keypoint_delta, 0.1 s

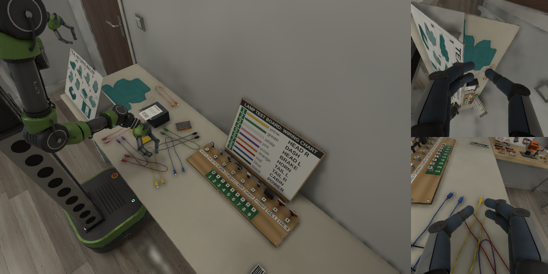R -242 907 675, 47 51 -72, -71 -26 -65, 19, tips 0 -19 145, 12 17 147, -12 17 146. L -786 701 1349, 48 88 -1, 60 -32 74, 18, tips 0 18 146, 12 -17 146, -12 -17 146. Base. Camera 1023, 1 76 65, 100 -1 0

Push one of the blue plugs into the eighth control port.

R499500501503500502497498496t500500500i500500500m500501500 L499501501502498503497501496t500500500i500500500m500500500 B501496500
